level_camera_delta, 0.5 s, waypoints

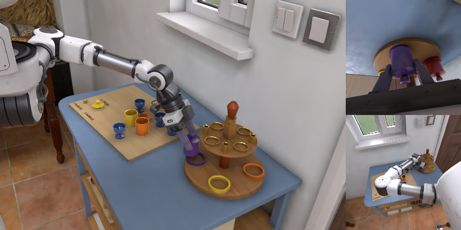R 77 562 782, 46 87 -18, 37 0 93, 49. Base. Camera 644, 2 51 86, 100 -3 0

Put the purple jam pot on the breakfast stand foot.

R517505488500500500490 B500500500
